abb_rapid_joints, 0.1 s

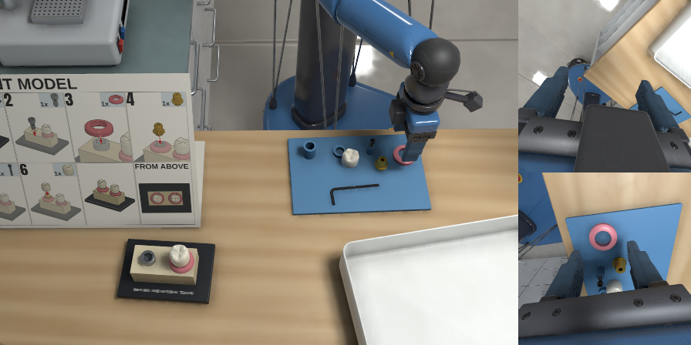R joints 2 -8 113 -1 -104 116, 380 -230 67, 0 -1 -100, 88 -48 0, 58. L joints -21 48 66 0 -114 21, 638 -1 267, 0 0 -100, 0 -100 0, 94. Torso joints 808. Base. Camera 758 -809 1039, -42 28 -86, 56 83 -1
T_ROB_R: MoveAbsJ [2.4,-8.5,112.7,-0.5,-104.2,116.0], vmax, fine, tool0;
T_ROB_R: g_MoveTo 58.2;
T_ROB_L: MoveAbsJ [-21.3,47.7,66.1,-0.1,-113.9,21.3], vmax, fine, tool0;
T_ROB_L: g_MoveTo 94.0;
Set_torso [808.2];
Set_base [0.0,0.0,0.0];

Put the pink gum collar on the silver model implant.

T_ROB_R: MoveAbsJ [0.8,-8.4,112.2,-0.1,-103.7,117.8], vmax, fine, tool0;
